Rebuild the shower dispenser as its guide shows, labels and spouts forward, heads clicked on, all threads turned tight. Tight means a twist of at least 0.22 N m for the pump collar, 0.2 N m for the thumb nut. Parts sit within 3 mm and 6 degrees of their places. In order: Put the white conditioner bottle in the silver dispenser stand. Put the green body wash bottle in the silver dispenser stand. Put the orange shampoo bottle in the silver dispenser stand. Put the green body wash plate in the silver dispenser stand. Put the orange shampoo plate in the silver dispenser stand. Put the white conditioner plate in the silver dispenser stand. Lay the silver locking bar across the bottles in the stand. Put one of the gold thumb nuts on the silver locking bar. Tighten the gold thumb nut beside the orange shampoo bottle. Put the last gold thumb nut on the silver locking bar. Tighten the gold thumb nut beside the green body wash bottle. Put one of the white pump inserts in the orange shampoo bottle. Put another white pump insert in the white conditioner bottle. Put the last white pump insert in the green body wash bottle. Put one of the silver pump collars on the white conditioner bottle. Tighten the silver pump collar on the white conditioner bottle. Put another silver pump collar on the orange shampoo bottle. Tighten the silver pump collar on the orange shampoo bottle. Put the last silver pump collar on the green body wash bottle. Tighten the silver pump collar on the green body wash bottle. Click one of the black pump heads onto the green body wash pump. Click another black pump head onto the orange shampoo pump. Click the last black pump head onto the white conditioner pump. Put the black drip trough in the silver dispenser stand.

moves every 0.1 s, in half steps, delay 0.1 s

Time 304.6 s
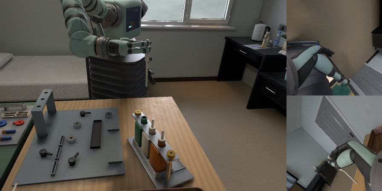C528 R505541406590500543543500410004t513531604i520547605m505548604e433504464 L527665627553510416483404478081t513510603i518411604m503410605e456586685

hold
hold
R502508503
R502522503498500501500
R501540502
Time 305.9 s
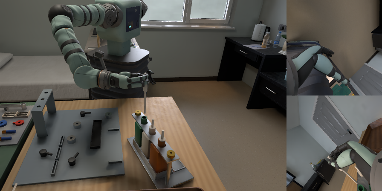C528 R505570406590500543543499410004t513531604i520547605m505548604e422534459 L527665627553510416483404478081t513510603i518411604m503410605e456586685

R501506502
hold
hold
hold
R504498502
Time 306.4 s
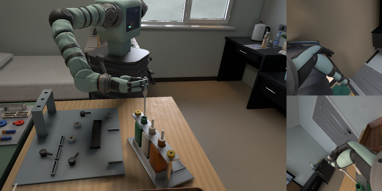C528 R505572406590500543543499410004t513531604i520547605m505548604e422535459 L527665627553510416483404478081t513510603i518411604m503410605e456586685

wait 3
R504498502504500502500
R506500501505500504500
R506500501505500504500
R504502502
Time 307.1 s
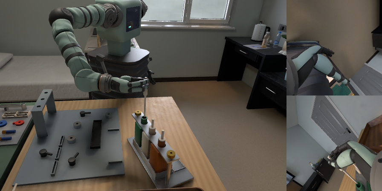C528 R505573406590501543543502410004t513531604i520547605m505548604e422534459 L527665627553510416483404478081t513510603i518411604m503410605e456586685

R504508502501500502500
R503514501
R501518502
R501524502
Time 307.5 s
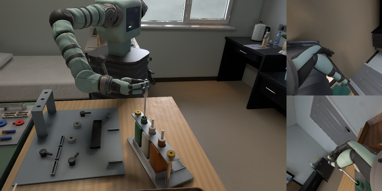C528 R505575406590501543543504410004t513531604i520547605m505548604e422537459 L527665627553510416483404478081t513510603i518411604m503410605e456586685

R503536501
R503548501
R504558502
R502562503
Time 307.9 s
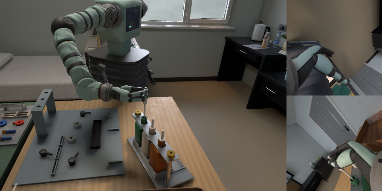C528 R505585406590501543543503410004t513531604i520547605m505548604e424547459 L527665627553510416483404478081t513510603i518411604m503410605e456586685

R501554502
R503540501
R503532501
R501528502
